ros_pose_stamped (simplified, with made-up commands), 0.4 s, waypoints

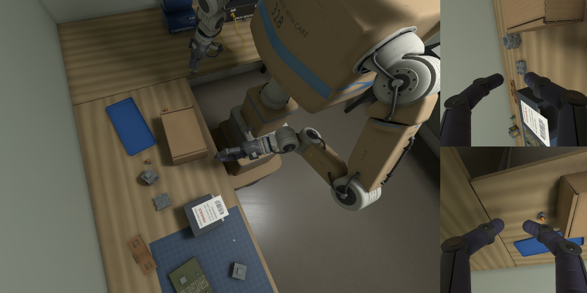R 315 -205 179, 29 -9 -95, 32 95 1, 22, tips 0 -20 146, 0 19 146. L 360 183 153, 87 -23 -44, -43 11 -90, 24, tips 0 21 146, 0 -20 147. Base. Camera 511 355 828, -23 -29 -93, -91 41 10
right_pose: {position: {x: 0.3150, y: -0.2051, z: 0.1793}, orientation: {x: 0.160, y: 0.975, z: -0.022, w: 0.152}}
right_gripper: {position: 0.0219}
right_thumb: {thumb_x: 0.0000, thumb_y: -0.0197, thumb_z: 0.1464}
right_index: {index_x: 0.0000, index_y: 0.0188, index_z: 0.1465}
left_pose: {position: {x: 0.3600, y: 0.1833, z: 0.1527}, orientation: {x: -0.519, y: 0.672, z: -0.418, w: 0.324}}
left_gripper: {position: 0.0244}
left_thumb: {thumb_x: 0.0000, thumb_y: 0.0208, thumb_z: 0.1462}
left_index: {index_x: 0.0000, index_y: -0.0201, index_z: 0.1465}
base: {forward: 0.0000, left: 0.0000, turn_left: 0.000}

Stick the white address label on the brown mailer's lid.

right_pose: {position: {x: 0.3145, y: -0.2111, z: 0.1800}, orientation: {x: 0.161, y: 0.975, z: -0.024, w: 0.152}}
right_gripper: {position: 0.0214}
right_index: {index_x: 0.0000, index_y: 0.0189, index_z: 0.1464}
left_pose: {position: {x: 0.3560, y: 0.1913, z: 0.1516}, orientation: {x: -0.520, y: 0.667, z: -0.420, w: 0.330}}
left_gripper: {position: 0.0243}
left_thumb: {thumb_x: 0.0000, thumb_y: 0.0211, thumb_z: 0.1463}
left_index: {index_x: 0.0000, index_y: -0.0203, index_z: 0.1465}
base: {forward: -0.0003, left: -0.0001, turn_left: 0.000}
